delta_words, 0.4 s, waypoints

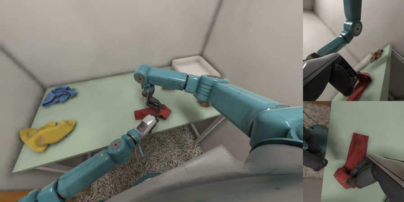R 51 507 344, 77 57 -29, -53 82 20, 1, tips 15 35 126, 20 52 126, 4 50 126. L 28 488 257, 43 71 56, -44 71 -56, 0, tips 21 -44 80, 18 -45 124, 6 -44 75. Base. Head -22 52. Camera 1356, 0 79 62, 100 0 0

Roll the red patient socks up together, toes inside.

R left 1 down 5 away 1 tipnear 1 tipright 3 close 1t502526490i500486494m501492496 L right 0t500500500i499499500m500500501 B500500500 E501500
